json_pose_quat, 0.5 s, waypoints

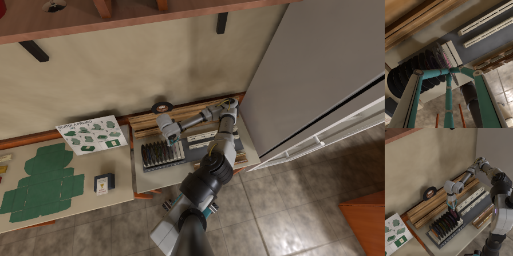R 370 -252 238, -5 -1 -100, -100 6 5, 0, tips 0 -4 198, 5 5 199, -4 2 198. Base. Head -49 64. Camera 14 -57 1270, 29 -32 -90, -75 -66 0
{"arm": {"position": [0.370, -0.252, 0.238], "rotation": [0.023, 0.684, -0.729, -0.012], "gripper": 0.000, "thumb": [0.000, -0.004, 0.198], "index": [0.005, 0.005, 0.199], "middle": [-0.004, 0.002, 0.198]}, "base": [0.000, 0.000, 0.000], "head": [-0.850, 1.121]}

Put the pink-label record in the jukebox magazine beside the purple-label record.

{"arm": {"position": [0.371, -0.249, 0.223], "rotation": [0.029, 0.700, -0.714, -0.007], "gripper": 0.025, "thumb": [0.000, 0.014, 0.191], "index": [-0.019, -0.011, 0.187], "middle": [0.019, -0.010, 0.186]}, "head": [-0.848, 1.121]}
